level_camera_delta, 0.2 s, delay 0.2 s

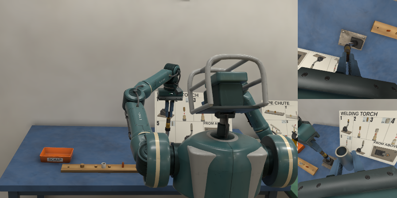R 296 470 1651, -51 54 67, 79 -1 61, 25. L 122 533 1645, 0 100 0, -99 0 -13, 8. Base. Camera 766, 1 27 96, 100 -5 0

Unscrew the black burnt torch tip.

R500500500500500500475 L500499500500400500492
